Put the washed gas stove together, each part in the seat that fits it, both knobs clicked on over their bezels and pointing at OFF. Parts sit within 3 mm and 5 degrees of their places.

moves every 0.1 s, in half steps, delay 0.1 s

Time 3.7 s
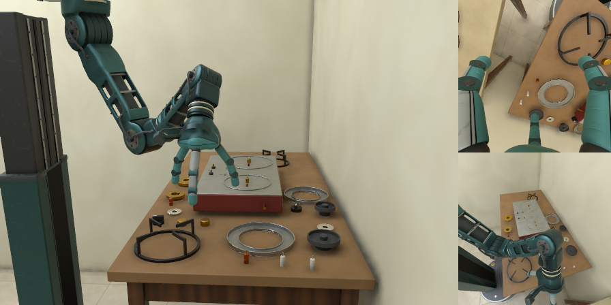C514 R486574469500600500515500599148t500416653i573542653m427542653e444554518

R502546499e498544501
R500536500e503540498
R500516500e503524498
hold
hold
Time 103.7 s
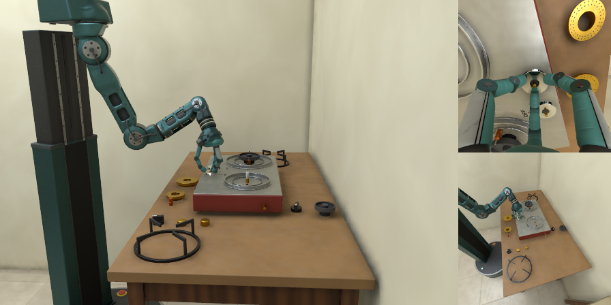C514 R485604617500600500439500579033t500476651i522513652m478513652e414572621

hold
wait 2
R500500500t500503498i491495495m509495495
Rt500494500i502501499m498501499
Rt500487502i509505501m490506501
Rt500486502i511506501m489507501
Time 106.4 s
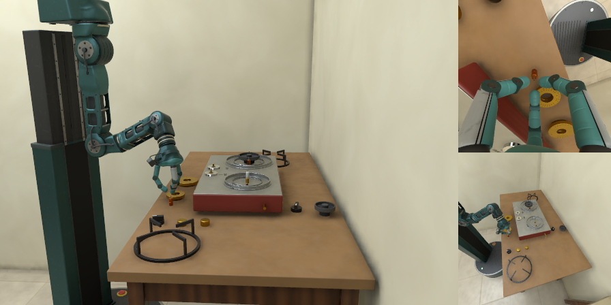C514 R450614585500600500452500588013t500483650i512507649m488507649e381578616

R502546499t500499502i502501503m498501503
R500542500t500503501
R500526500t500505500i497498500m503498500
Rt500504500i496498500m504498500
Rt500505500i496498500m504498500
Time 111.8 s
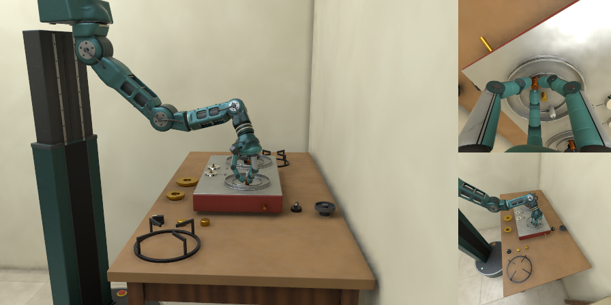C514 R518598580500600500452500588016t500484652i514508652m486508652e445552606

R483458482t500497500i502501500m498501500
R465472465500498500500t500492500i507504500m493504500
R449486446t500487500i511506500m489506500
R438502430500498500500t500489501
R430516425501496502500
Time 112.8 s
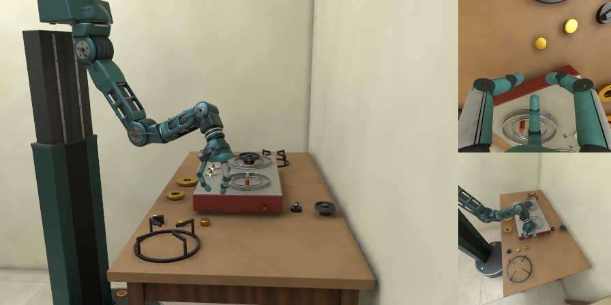C514 R488605549500600500448500585043t500470652i526515652m474515652e425565594

R454564450
R469562467
R486550485
R495528496
hold
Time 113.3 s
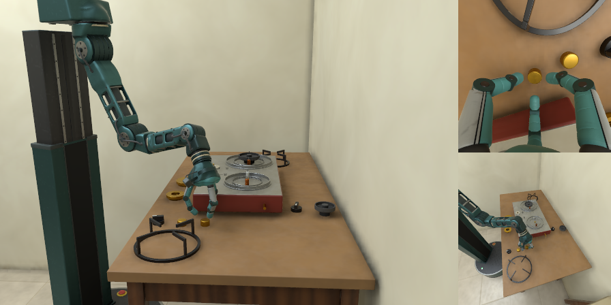C514 R483617543500600500448500585044t500470652i526515652m474515652e418567593

R500500500
hold
R500502500
R500512500
R500524500500498500500t500503500i498499500m502499500
R500530500t500505500i496498500m504498500
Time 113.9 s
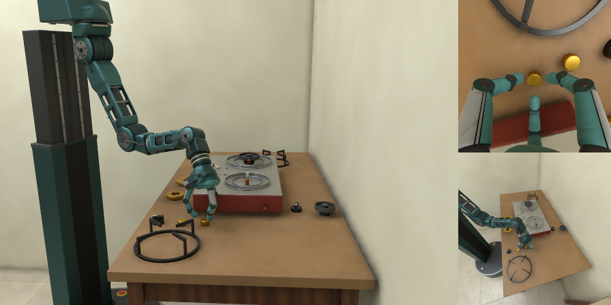C514 R483621543500600500447500585042t500471652i525515652m474515652e418568593

R500526500t500505500
R500516500t500505500i496498500m504498500
Rt500505500i496498500m504498500
Rt500505500i496498500
Rt500505500i496498500m504498500
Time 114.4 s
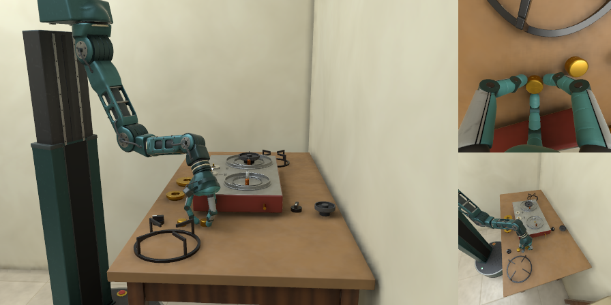C514 R483624543500600500447500585028t500479652i520511652m480512652e418568594

Rt500505500i496498500m504498500
Rt500503500i496498500
Rt500502499i497499499m502499499
Rt500505497i493496497m506496497
R500496500t500509495i489494494m511494494
R500476500
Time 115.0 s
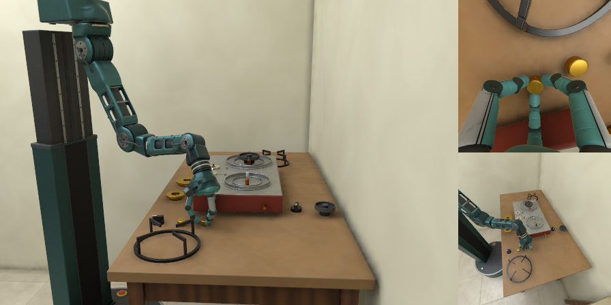C514 R483623543500600500447500585024t500481652i518510652m481511652e418568594

R501452502
R503434510
R508424521
R518428545500496500500
R526438571500494500500
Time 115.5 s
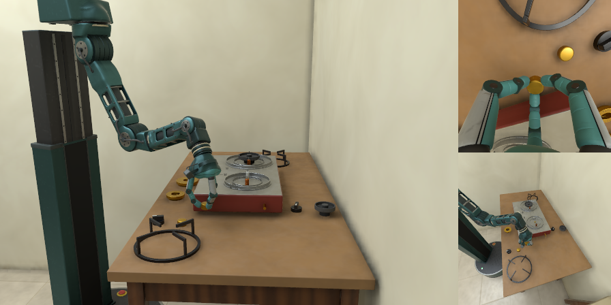C514 R485607548501600500446501584023t500482652i518510652m481511652e420567595

R533452590501492502500
R535460598501492502500
R537466601501492502500
R537470601500492500500
R538474603500492500500
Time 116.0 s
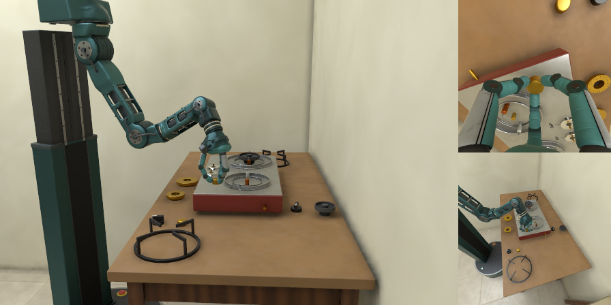C514 R494596573500600499440501580023t500482652i518510652m481511652e425566604

R537478606500492500500
R537480606503492501500
R537482606503492501500
R539484605500492500500
R537486606500492500500
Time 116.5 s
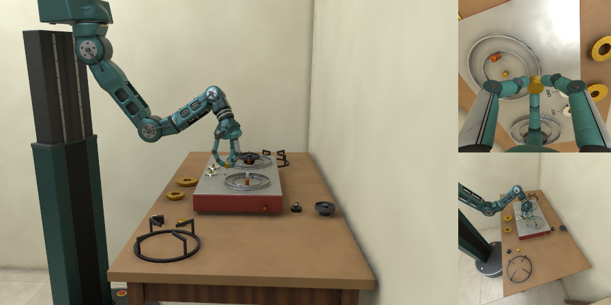C514 R505591604500600499434501575023t500482652i518510652m481511652e433562616

R537488606502492499500
R537490606502492499500
R537492606500492500500
R539494605500490500500
R540498607500490500500
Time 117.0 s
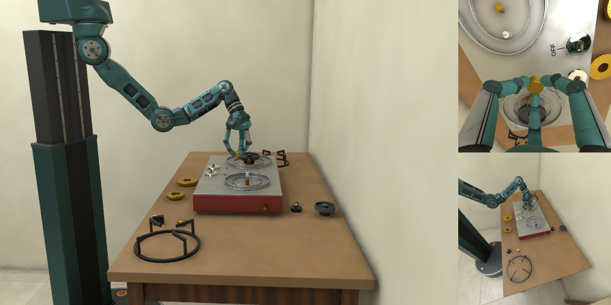C514 R514589630500600499429500570023t500482652i518510652m481511652e441554629

R537502606502492499500
R535508602502492499500
R534516596502492499500
R526524571
R516526546502496499500
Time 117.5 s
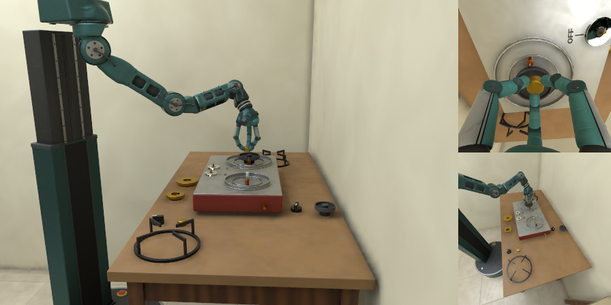C514 R523592655500600500424500565023t500482652i518510652m481511652e449541642

R507518519
hold
Rt500507497
hold
hold
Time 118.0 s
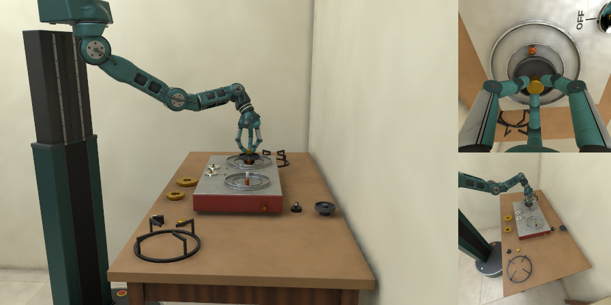C514 R524594658500600500424500565023t500482652i518510652m481511652e450540644

R500504500
R500508500
R500508500
R500508500
R500508500
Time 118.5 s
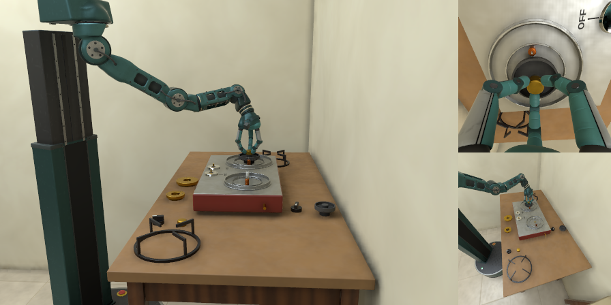C514 R524596658500600500424500565023t500482652i518510652m481511652e450540644

R499508498
R500508500
R500508500
R500504500
hold
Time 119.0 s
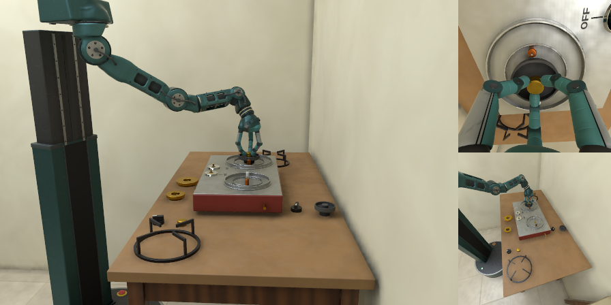C514 R524598658500600500424500564023t500482652i518510652m481511652e450540644

hold
Rt500503499i495497498m505497498
R500500500t500501500i500500501m501500500
Rt500499500i501500500m499500500
R500496500t500498500i501501500m499501500
R499480498t500498499i502501499m498501499
R495462499t500501499i499499499m501499499
R475458494t500494500i504502500m496502500
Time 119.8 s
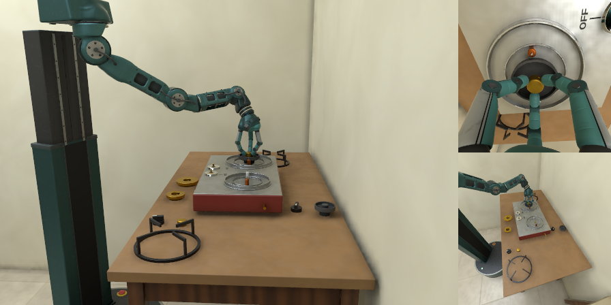C514 R524595658500600500424500565028t500479652i520511652m480512652e449540643

R450466490498502501500t500488501i509505501m491505501
R421480484t500483501i514508501m486508501
R402492479500502500500t500481500i517510500m483510500
R391506477500502500500t500481500i517510500m483510500
R389514478t500481500i517510500m483510500
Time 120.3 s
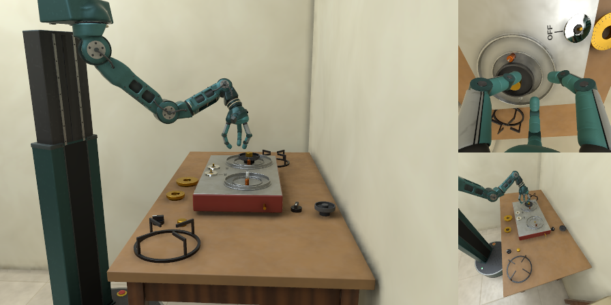C514 R506589654501600500425501566063t500460653i534520653m465520652e434558639

R389520478499504503500t500483500i516509500m484509500
R392526478m490506500
R393532477t500494500
R396538478498502501500
R400546480498504501500
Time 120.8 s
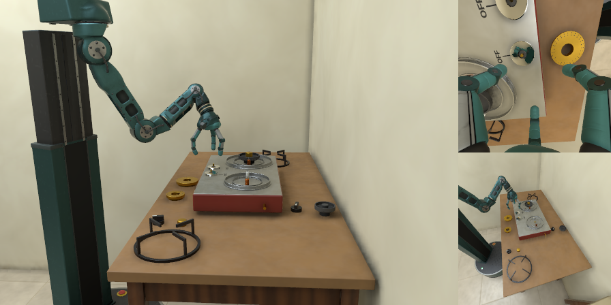C514 R477595648501600500426501567103t500440653i552530653m448530653e411572631

R410554481
R434564486501502502500
R457570491
R481566495
R495558499
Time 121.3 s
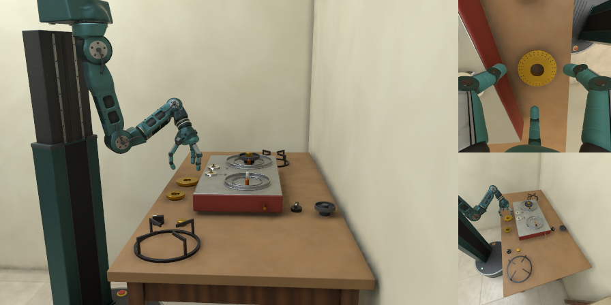C514 R459611644501600500427500569104t500440653i552530653m448530652e394577622

R501534502
hold
R500500500
hold
R500500500
R500506500500506500500
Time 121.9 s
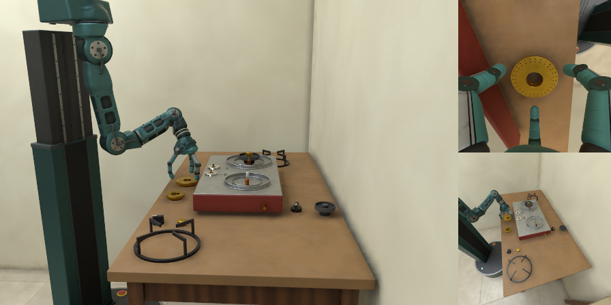C514 R458617644500600500427500569104t500440653i552530653m448530652e392577622

R500516500500510500500t500504500i498499500m502499500
R500526500500508500500t500506500i496498500m504498500
R500532500
R500524500i496498500m504497500
Ri496498500m504497500
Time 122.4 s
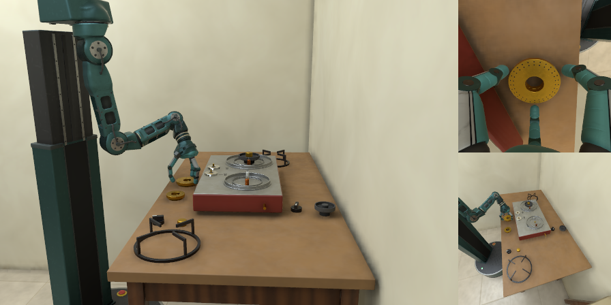C514 R458623644500600500431500572094t500446653i549528653m452528652e392577621

Ri496498500m504497500
Rt500502500i496498500m504497500
Rt500504500i496498500m504497500
Rt500504500i499500500m500500499
Ri495497500m505497500
Rt500509499i487492498m514492498
Rt500516498i478487496m522487496
Rt500518497i477487495m523487495
R500496500
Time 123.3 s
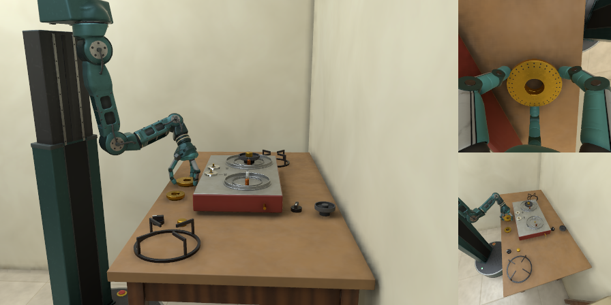C514 R458624644500600500431500572085t500448653i544525653m457525652e392577621

R500476500
R503452501
R508430502500498500500
R515416502500496500500
R537416508500490500500
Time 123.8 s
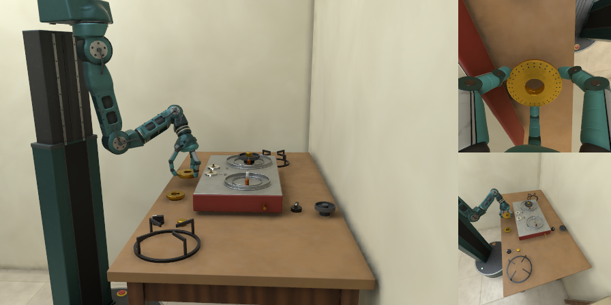C514 R460610645501600500430500571085t500448652i544525653m457525652e396577624

R561424513498484501500
R582436516498478501500
R593446519500474500500
R596454520500474500500
R598460521500474500500
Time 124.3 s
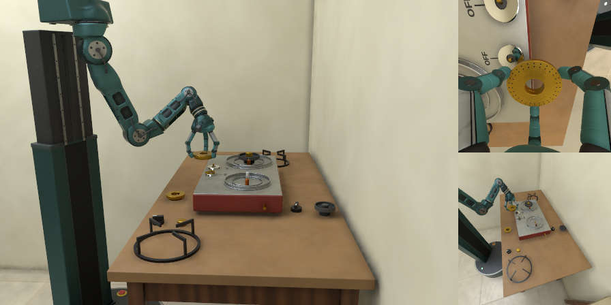C514 R484593650499600499416500554085t500448652i544525653m457525652e416570633

R601464521502472499500
R603470520502470499500
R604478522502470499500
R604486522501472497500
R601498521501472497500
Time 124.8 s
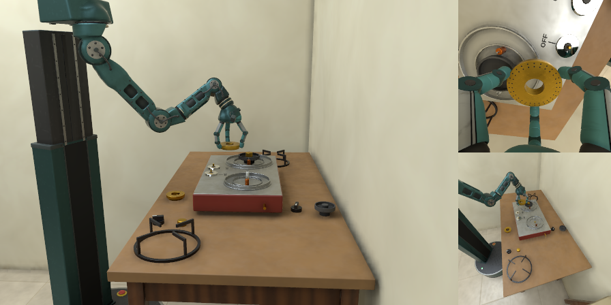C514 R509587655499600499405499532085t500448652i544525653m457525652e437556638

R588510520501474497500
R564520513501482497500
R536526509502490499500
R515520505
hold
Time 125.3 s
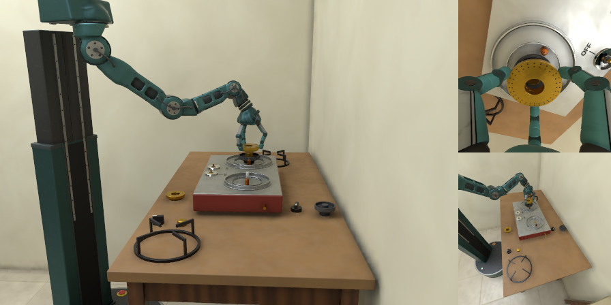C514 R524592658499600500402499518085t500449652i544525653m457525652e446546639

R498502501501500497500
hold
hold
hold
R500502500
R500506500
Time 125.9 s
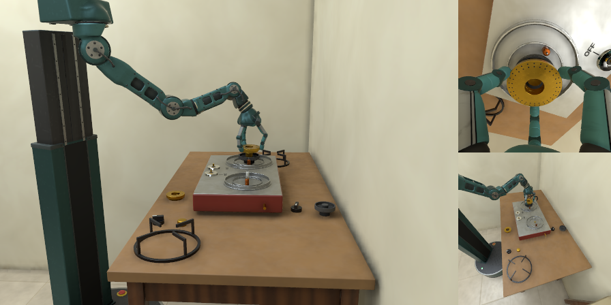C514 R524592658500600500402500518085t500449652i544525653m457525652e446547639

R497510499
R497510499
R500508500
R500508500
R500508500
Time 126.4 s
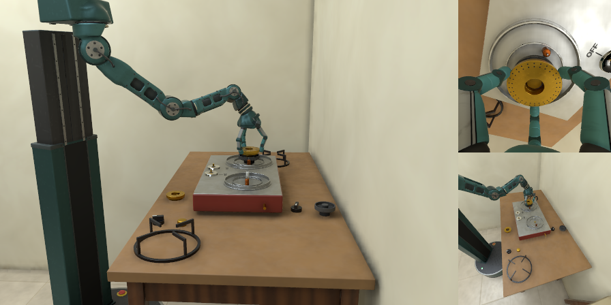C514 R524595658500600500402500518085t500449652i544525653m457525652e445548639

R499510498
R499508498
R500508500
R500508500
R500508500
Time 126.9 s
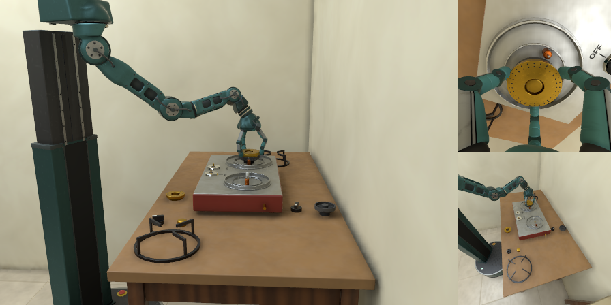C514 R524598658500600500402500518085t500449652i544525653m457525652e445548639

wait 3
Rt500508499i488494498m511494498
Rt500499500i500500501m500500501
Ri501500500m499500500
Rt500499500i501501500m499501500
Rt500498500i501501500m499501500
R500498500t500498500i502501500m498501500
R499482498t500494500i505503500m495503500
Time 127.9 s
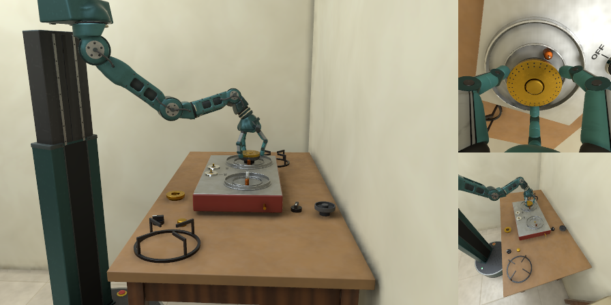C514 R524598658500600500402500518091t500445652i546527653m454526653e445548639

R497466495500502500500t500497500i503502500m497502500
R489464478500508500500t500493500i507504500m493504500
R479472457500514500500t500490500i510506500m490506500
R466482432500524500500t500485500i514508500m486508500
R458488413500530500500t500486500i515509499m484509499
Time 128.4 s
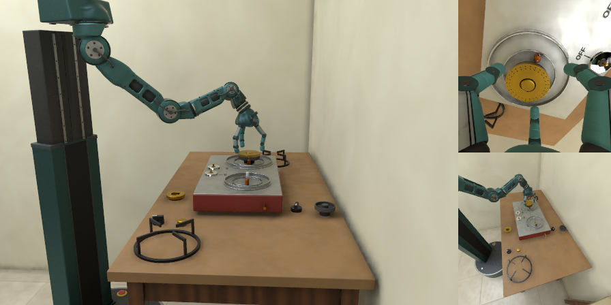C514 R519591650501600500404501528117t500433653i558533653m443533653e442552635

R453496405501534502500t500485500i516509499m484509499
R452498400499534503500t500485497i516509496m484509496
R453502402498534501500t500489497i512507496m488507496
R452504403498536501500t500490496
R452506403499534503500
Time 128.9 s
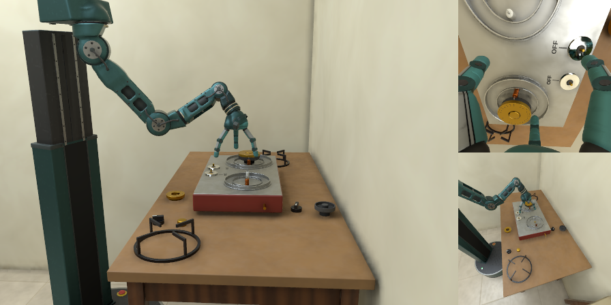C514 R507590624501600500418500557148t500412650i578545649m422545649e433562624

R453504402498534501500
R452506400500534500500
R451508401500534500500
R452508403498534501500
R453508405499534503500
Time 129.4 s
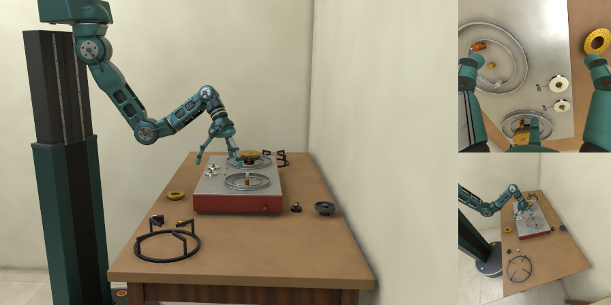C514 R494592598501600500440500580148t500408648i579546649m421546649e426567614

R453510402499534503500
R454510404498534501500
R453512402498534501500
R452512403500534500500
R453512402500534500500
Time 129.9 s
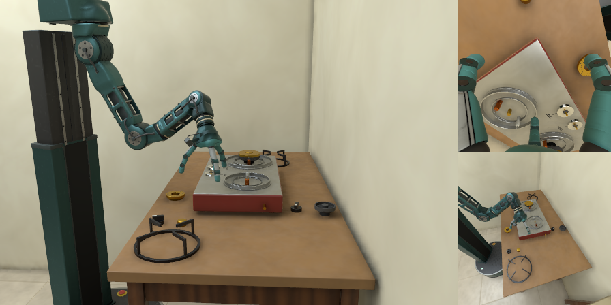C514 R481595571500600501468499595148t500408648i579546649m421546649e420569605

R454512404498534501500
R454514404498534501500
R453514405498534501500
R452516403498534501500
R454516404497534499500
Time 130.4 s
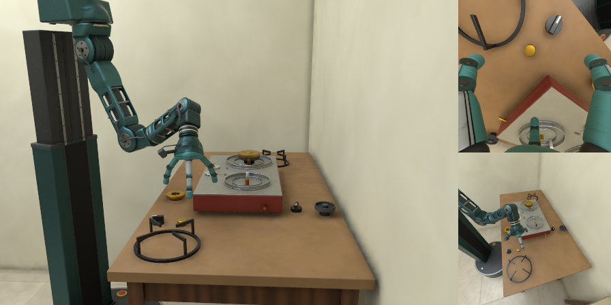C514 R469599546500600501499499600148t500408648i579546649m421546649e417568595

R454518404497534499500
R453518405498534501500
R454522406500532500500
R457524412500530500500
R465524430498526501500
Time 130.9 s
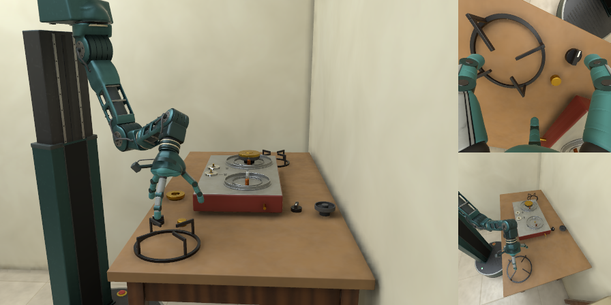C514 R456604521500600501529499596148t500408648i579546649m421546649e417564582

R476522452498518501500
R488514477
R496504493
R500498500497500499500
hold
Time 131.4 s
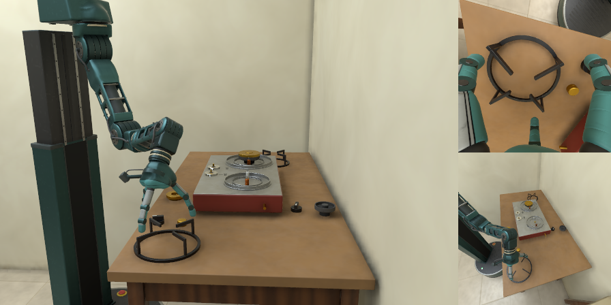C514 R453607514500600500537500593148t500408648i579546649m421546649e416562579

hold
R502510499500496500500
R501522497500492500500t500505503i496498502m502499502
R499532498t500507504i495497503m504498503
R498534501i495497503m505497503
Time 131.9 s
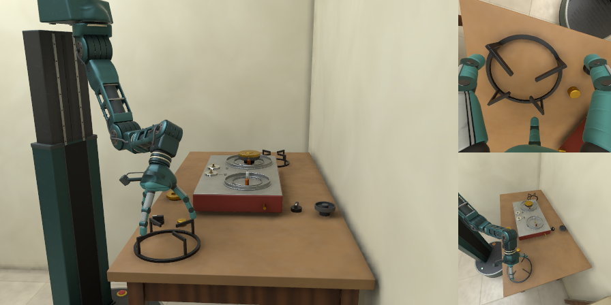C514 R453611513500600500534500594148t500412651i577544650m422545650e416563579

R500522500500498500500i496498503m506496503
R500508500i496498502m506497502
Rt500501501i496497501
Rt500503500i495497500m505497500
Rt500504500
Rt500504500i497498500m504498500
